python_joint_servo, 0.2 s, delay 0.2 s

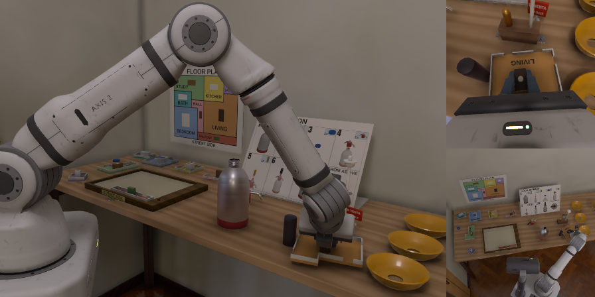R joints 13 48 99 76 42 50, 696 5 35, 41 58 -71, 81 -58 0, 23. Torso joints 428. Base. Camera 250 -687 422, 25 94 -21, 97 -26 2
arm.servo_j([0.223, 0.830, 1.723, 1.323, 0.737, 0.865])
arm.gripper.move(0.023)
torso.move(0.428)
base.move(0.000, 0.000, 0.000)

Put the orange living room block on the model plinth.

arm.servo_j([0.224, 0.691, 1.724, 1.185, 0.781, 1.055])
arm.gripper.move(0.000)
